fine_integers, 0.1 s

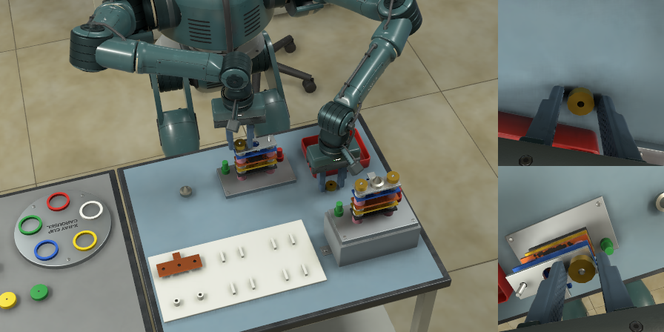R 438 -50 130, 1 0 -100, -14 -99 0, 31. L 520 139 18, -1 0 -100, 1 -100 0, 36. Base. Camera 1688 -330 1454, -66 16 -74, 27 96 -3
43812,-5014,12970,31318,-2237,175,3103,52044,13860,1775,31383,83,-102,3554,0,0,0

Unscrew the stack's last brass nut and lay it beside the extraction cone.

43810,-5006,12927,31376,-1485,112,3921,52035,13871,1762,31383,83,-105,3554,-4,0,1
